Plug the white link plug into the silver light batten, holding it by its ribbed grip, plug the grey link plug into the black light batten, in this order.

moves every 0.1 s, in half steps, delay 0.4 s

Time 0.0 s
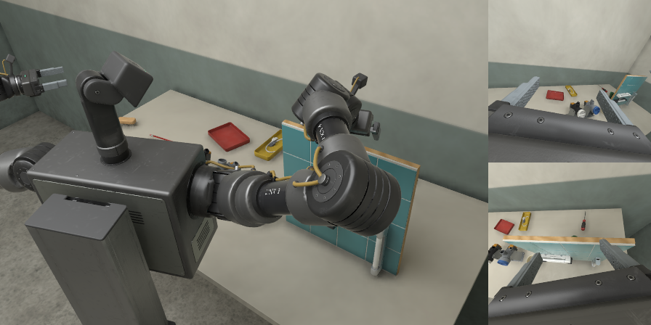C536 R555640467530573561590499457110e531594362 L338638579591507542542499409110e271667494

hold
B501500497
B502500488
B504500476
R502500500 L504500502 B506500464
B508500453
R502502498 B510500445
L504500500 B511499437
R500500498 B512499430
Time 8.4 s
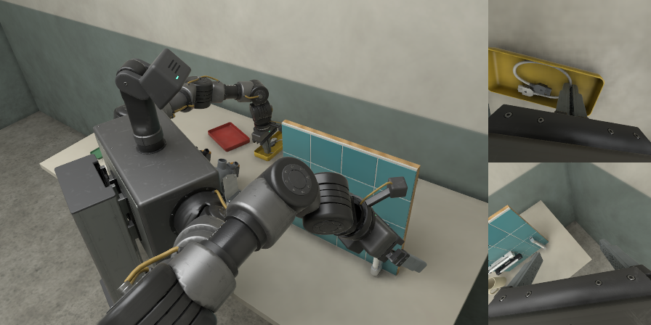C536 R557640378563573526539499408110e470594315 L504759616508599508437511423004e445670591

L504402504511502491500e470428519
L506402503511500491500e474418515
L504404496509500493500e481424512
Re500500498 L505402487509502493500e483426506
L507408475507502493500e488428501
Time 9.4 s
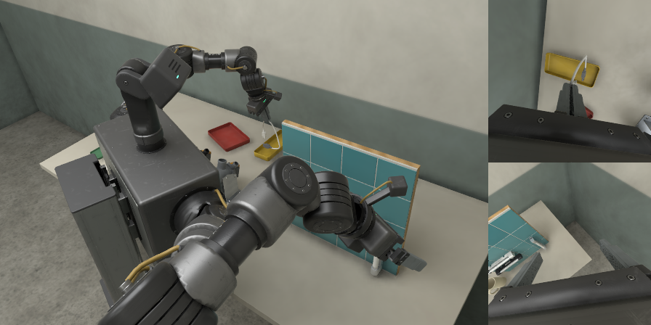C536 R557640378563573526539499408110e470594315 L506717614521595524439532427004e432641598

L511446421496506500500e519434476
L511448419496506498500e519446476
L513446417496506498500e519446474
L513446419496506498500e522442468
L513446419498506498500e522444468
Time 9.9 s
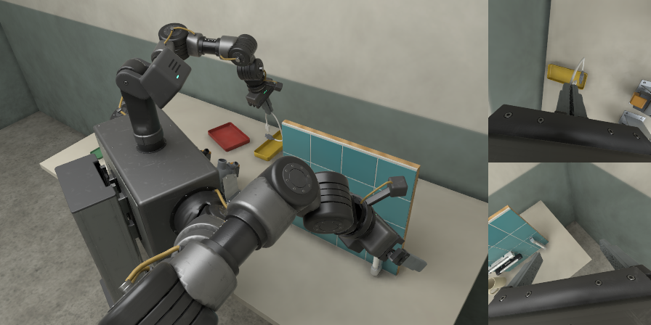C536 R557640378563573525539499408110e470594315 L508699597526594523437535430004e433622595

L511448419498506498500e520442464
L511450421496506498500e516440460
L509458435e512452467
L505468454498504500500e511472477
L503482476e505486490
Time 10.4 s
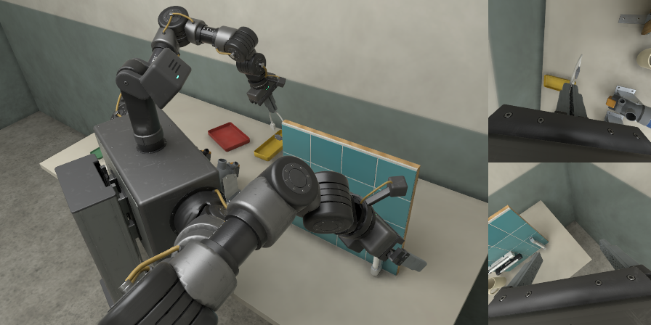C536 R557640378563573525539499408110e470594315 L511685576530593520434535433004e438607587

Le500494496
hold
hold
L500500500
hold
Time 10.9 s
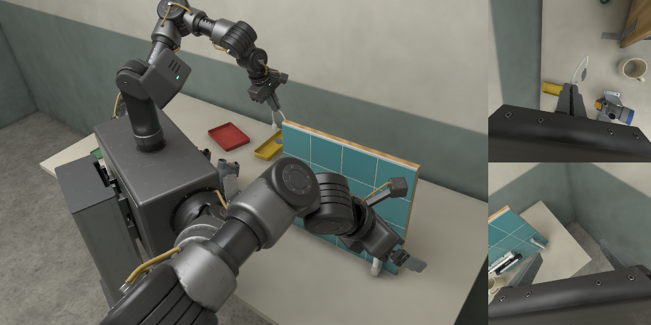C536 R557640378563573526539499408110e470594315 L513676561531593518433535435004e441597580

hold
hold
hold
hold
B492500500
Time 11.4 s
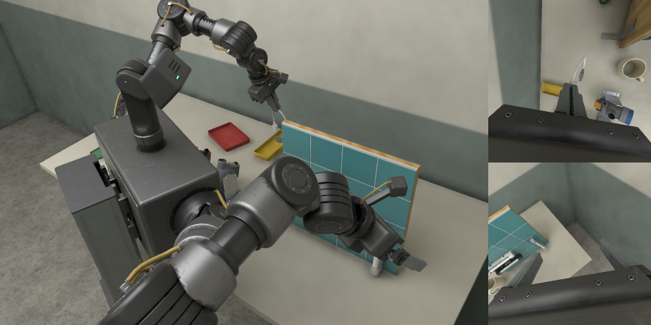C536 R557640378563573526539499408110e470594315 L513676561531593517432535435004e441597580

B478500500
L494496497500500498500 B463500500
B453500501
L487492493 B450500501
B454500501
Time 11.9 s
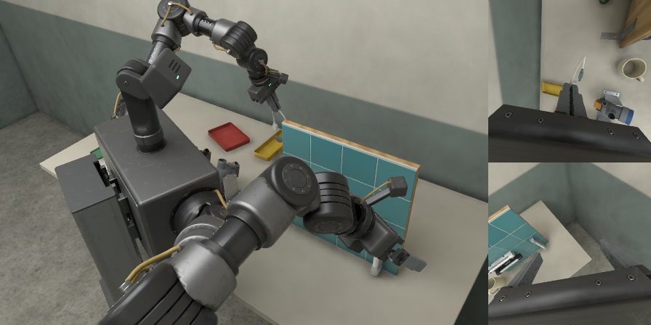C536 R557641378563573525539499408110e469594315 L513676561531594517432534435004e440597579

B464500501
B479500501
hold
hold
hold
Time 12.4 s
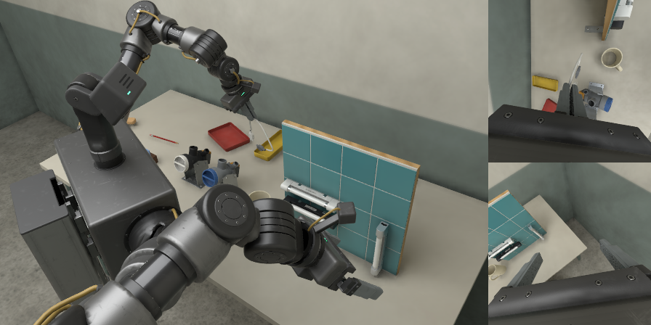C536 R536640366564573526539499408110e448594303 L493675549532593517433535435004e420597567

hold
hold
hold
hold
hold
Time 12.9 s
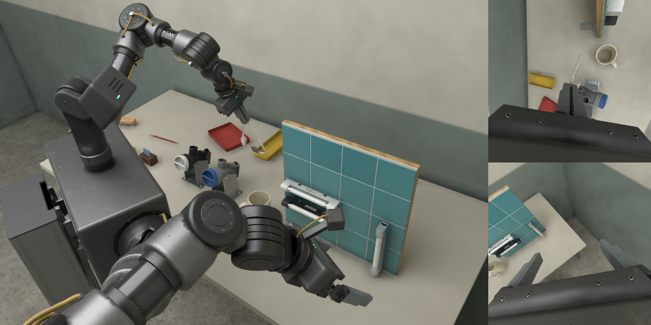C536 R532641363563573526539499408110e444594300 L488676546531593517433535435004e415597565

hold
hold
hold
hold
hold
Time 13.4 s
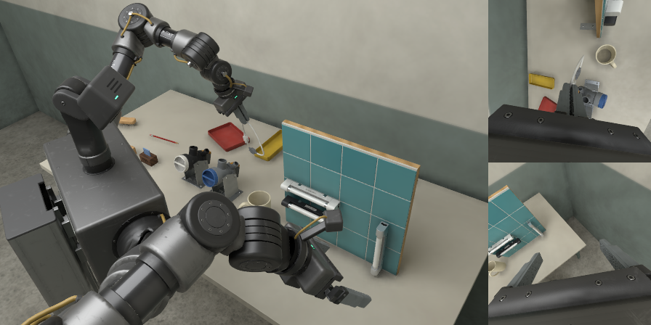C536 R531640363563573526539499408110e444594300 L487676546532593517433535435004e415597565

hold
hold
hold
hold
L496504477498500500500
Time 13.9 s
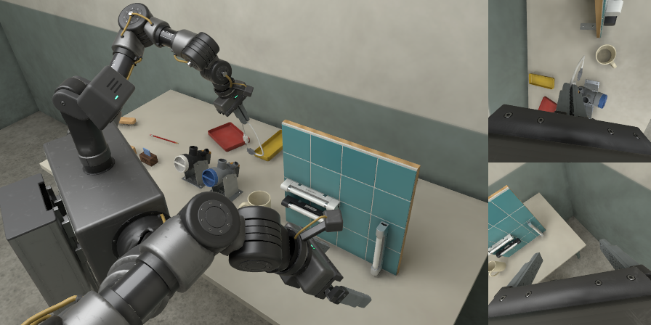C536 R531640363563573526539499408110e444594300 L487676546532593517433535435004e415597565

L491508451496502500500
L488512424494502499500
L484514406492502501500
L483514398492502501500
L483516398490504499500e540486464
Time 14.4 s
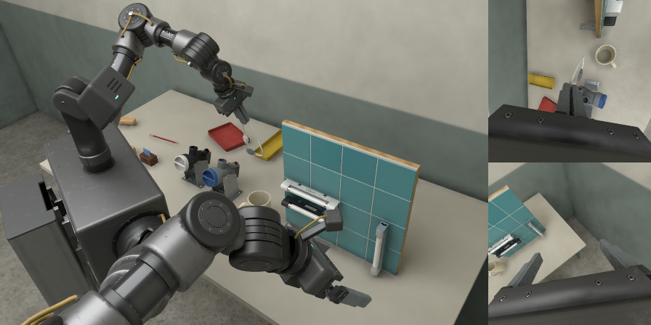C536 R531640363563573526539499408110e444594300 L487676544532593517433535435004e415597565

L487520398490504499500
L495522401490502499500
L508528404490502499500
L524538408492504499500
L543544418492504499500
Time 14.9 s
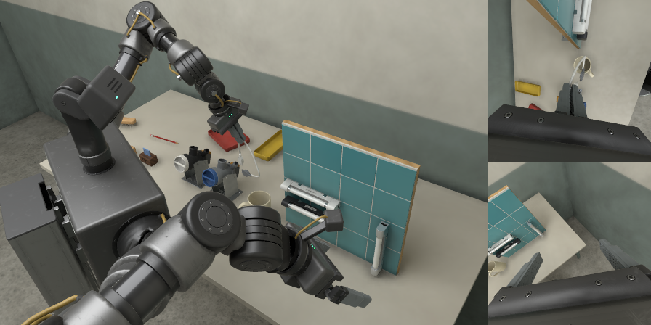C536 R531640363563573526539499408110e444594300 L483680521532594510431531434004e424594558

L554548425494502497500e576534446
L560550432494502495500e570538445
L562550434494502495500e566544449
L561550436494502495500e560548452
L562550434494502495500e556548452
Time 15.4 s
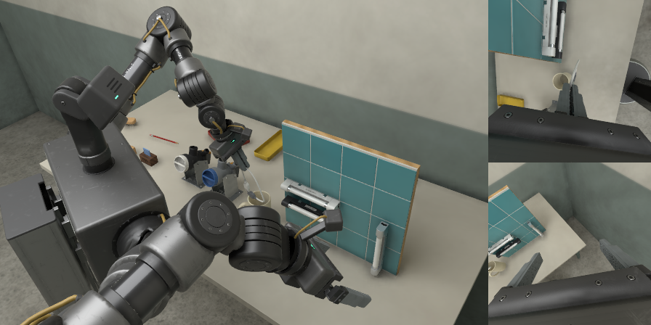C536 R531640363563573526539499408110e444594300 L487688497533594502430526434004e442597546

L561550436494502495500
L563552436494502495500
L561554436494502495500
L553558437494502495500
L536568446496502498500
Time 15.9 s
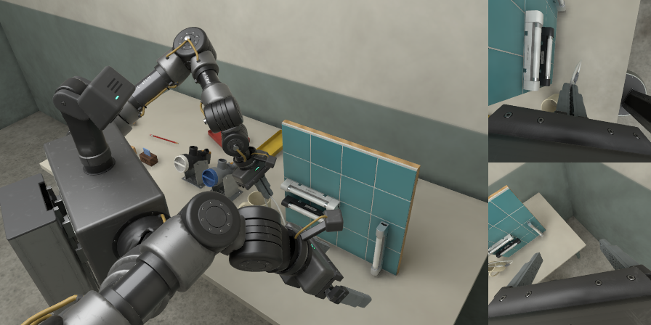C536 R531640363563573526539499408110e444594300 L503702479536593497429525434004e459608532

L515582453496502498500
L494588463496502500500
L477592471
L467592472498502504500e515566473
L461590470499502506500e511568473
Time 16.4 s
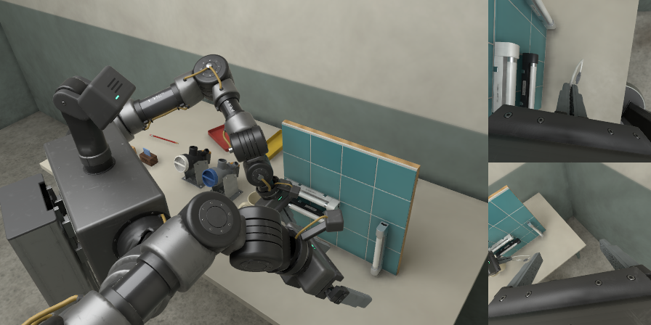C536 R531640363563573526539499408110e444594300 L517717463538592493429524434004e471624518

L458586465499500508500e508586481
L454584463499500510500e501602488
L457572467499500508500e496596485
L467558474499500506500e494572485
L478540483500502504500e495544487
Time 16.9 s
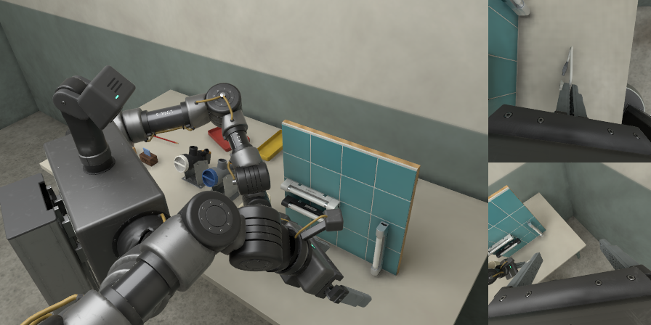C536 R531640363563573526539499408110e444594300 L512741454535593490427521434003e475642511

L485524490500500504517e496528496
L492510495500500502500e498514500
Le498508500
hold
hold
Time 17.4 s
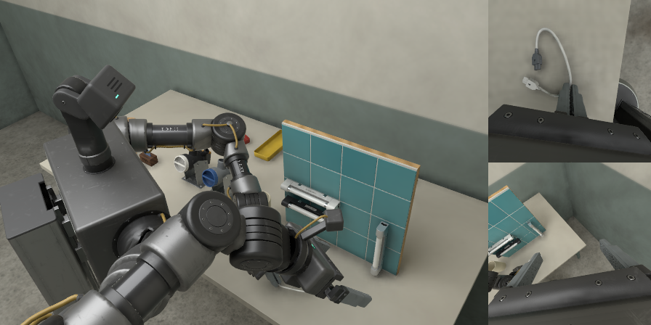C536 R531640363563573526539499408110e444594300 L503757446529595489426515434003e475663507

hold
R510520503510504505497e530526483 L494476503500500500504
R523544507519508512491e562550469 L487450509500500500511
R537572512528510519500e583568463 L479428522500498500500
R542588517534512524494 L476420540500494500506
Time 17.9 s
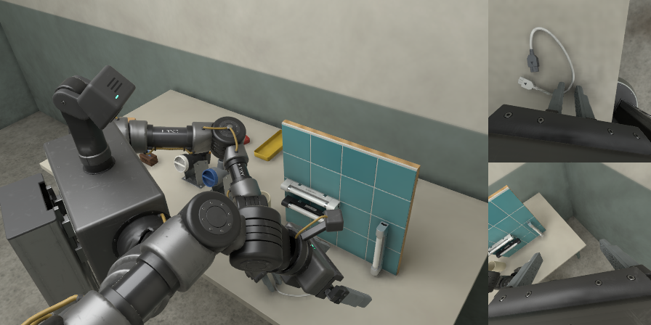C536 R531640363563573526539499408110e444594300 L502759445528595489426515435020e474665507

R539594528533514526500 L475422564502488500500
R532594542529512525495 L477430584502484498503
R525590551523510527500 L478438592502484498500
R518590556519508526495 L480442594502484498503
R513590562515504526500 L480440594502482498500
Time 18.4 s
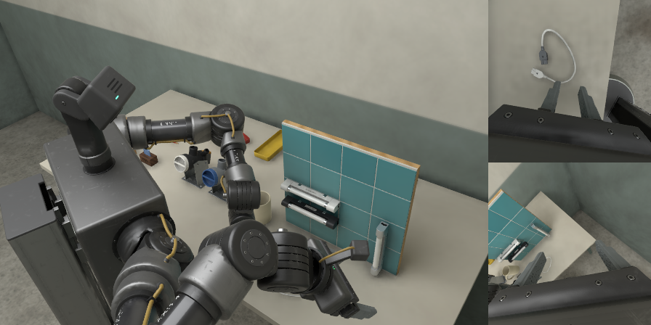C536 R537651364557575533533516407095e459607293 L498748448529595489427515434035e475655513

R509586565513502526495 L480440594502482498503e460426572
R503582569510502523500 L478442592502482500500e454424569
R496578574506500523495 L476444594502482500504e448434569
R490576577504498523500 L475446596502482500500e440446574
R485574579502498520495 L475452600502480500503e434454573
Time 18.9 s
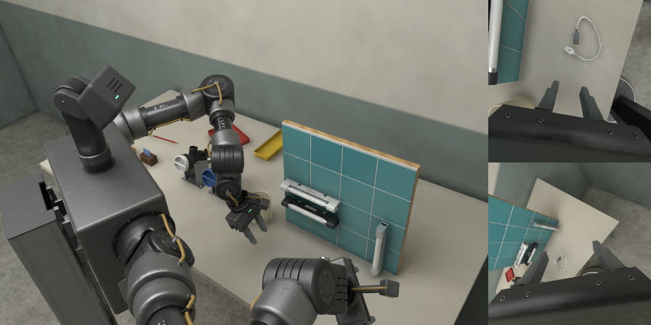C536 R544675376542578546517544412085e482622294 L492731470532595495436517425041e468641531

R479570580498496518500e586622580 L473460602502480500500e429450563
R475566582496494518495e577582583 L471464601504480500504e425440558
R469564583492492515500e571552584 L469464603504478502500e419452558
R465562583491492513495e565534586 L469464603502478502504e413470559
R461558580489490511500e561520587 L471466603502478502500
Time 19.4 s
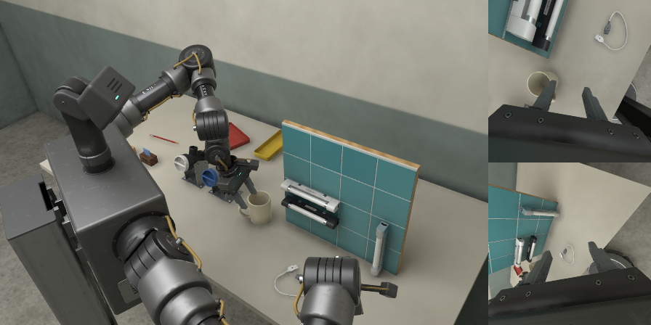C536 R543699397523582552506552415070e508653305 L486715497533594502451519415051e454624550

R457558578487488511494e558512593 L471468599504480500500
R453556577485488506500e557504601 L475472582504484500500
R449556577484486502494e556496611 L482478558502488500500
R448554575482484500500e551490622 L491488531502492502500
R446552571480482496492e544484636
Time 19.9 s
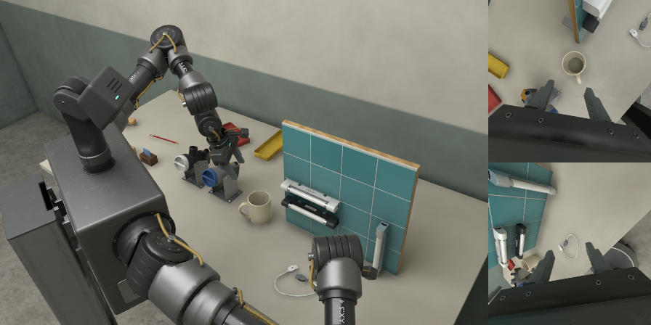C536 R535716419508587548505547412060e526667327 L478705524531594510468520407059e432614565

R444552570477478489500e539470657
R444550568476474481491e527460678 L500502500500500500500
R451542565475472473500e509454692
R457540562475472467493e486456700
R474542553480474466500e471464678
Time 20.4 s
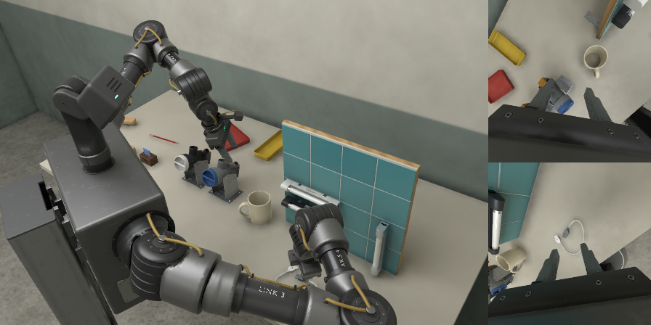C536 R523729437501593536515535408042e539666358 L474701537529594515477522405059e420612571

R491546541485478468500e462478641
R503542525492486481500e473486584
R507532511e486490535
R506518501e497488510
R502508500e497490506
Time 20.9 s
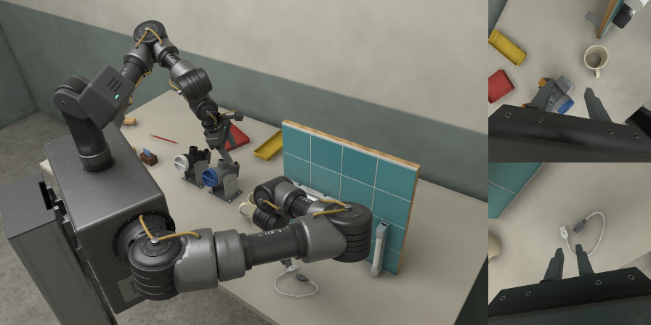C536 R511741454516597517541509409024e539656405 L474701537529594515477522405059e420612571

Re498494504
hold
R500500500
hold
hold
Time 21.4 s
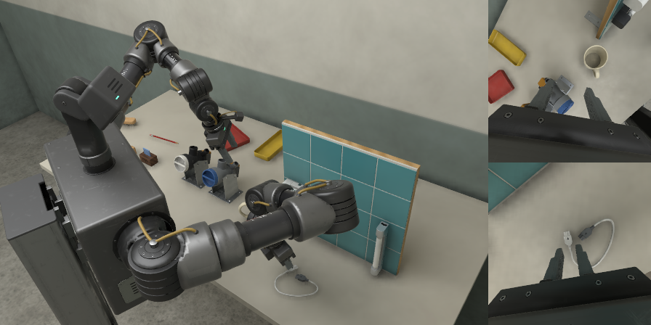C536 R511749458526596514549500413024e535653417 L474701537529594515477522405059e420612571

hold
hold
R504510504500500500497
R509522507
R513534507
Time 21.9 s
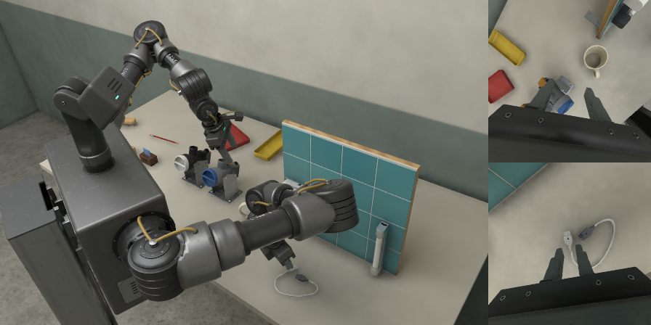C536 R511750458525596514549500413024e535653417 L474701537529594515477522405059e420612571

R515538508502500498500
R511532505
R508524503
R504516502
R502510500
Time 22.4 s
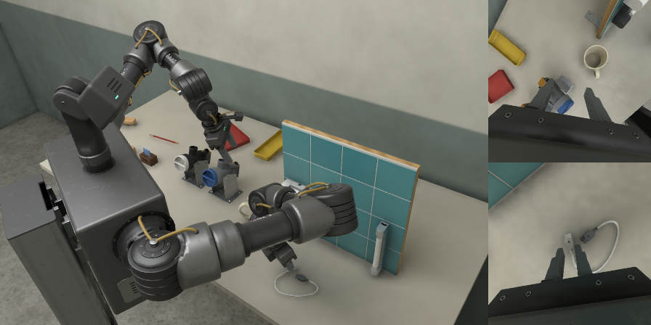C536 R512753460525596514549500413021e535656416 L474701537529594515477522405059e420612571

R502504500
hold
hold
R500500500500500500479
hold
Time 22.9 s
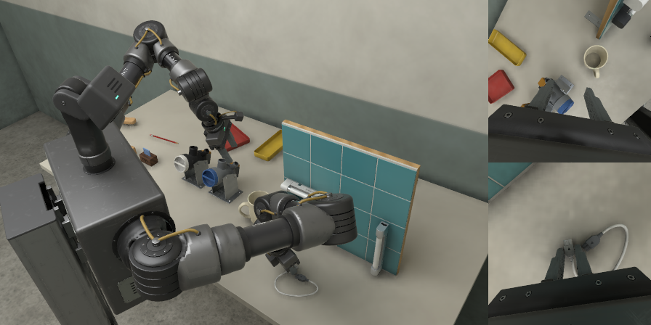C536 R515760461526595515549500413021e535661415 L474701537529594515477522405059e420612571

hold
hold
hold
hold
R498474500504504500500
R500446500510508501500
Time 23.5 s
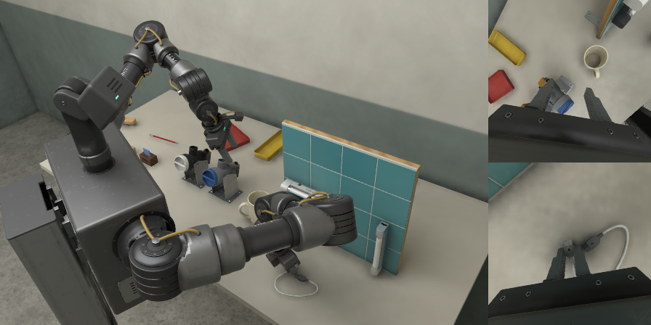C536 R515760461526595515549500413017e535661415 L474701537529594515477522405059e420612571

R509422495522516504500e521446454
R517412488533524508500e531444417
R524414483539528510500
R528420481543530515500
R530428483544532519500
R530432483542534521500
R526436485538534524500
